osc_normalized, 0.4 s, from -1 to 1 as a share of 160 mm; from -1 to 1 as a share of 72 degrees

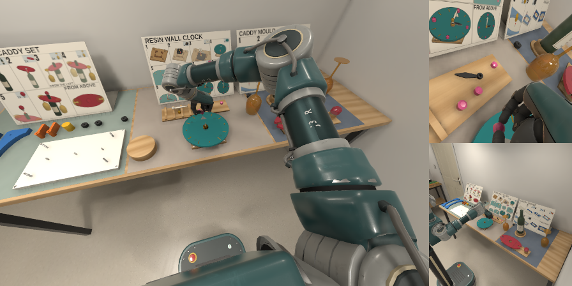R 631 -86 50, -2 3 -100, 34 -94 -4, 4, tips 18 33 106, 18 59 108, 7 45 63, -10 43 56, -22 41 51. Base. Head -14 53. Camera 126 -20 493, 59 -14 -80, -24 -97 0

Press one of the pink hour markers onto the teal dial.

[0.002, 0.003, -0.048, 0.008, -0.001, 0.000, 1.00, 0.000, 0.000, 0.000, 0.000, 0.000, 0.000, 0.000, 0.000, 0.000, 0.000, 0.000, 0.000, 0.000, 0.000, 0.000, 0.000, 0.000, 0.000, 0.000, 0.000]
